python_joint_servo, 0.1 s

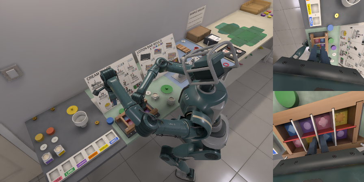R joints 103 -10 -104 75 -73 79 112, 407 134 49, 0 0 -100, -50 -86 0, 13. L joints 131 35 -107 68 -61 109 74, 500 250 309, -1 0 -100, 65 -76 0, 13. Torso joints 251. Base. Camera 126 756 1056, 28 -62 -73, -93 -37 -5
right.servo_j([1.804, -0.181, -1.807, 1.301, -1.275, 1.374, 1.954])
right.gripper.move(0.013)
left.servo_j([2.278, 0.606, -1.875, 1.191, -1.070, 1.894, 1.286])
left.gripper.move(0.013)
torso.move(0.251)
base.move(0.000, 0.000, 0.000)

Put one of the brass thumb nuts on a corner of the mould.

right.servo_j([1.815, -0.179, -1.798, 1.301, -1.267, 1.385, 1.953])
left.servo_j([2.278, 0.606, -1.875, 1.191, -1.070, 1.894, 1.287])
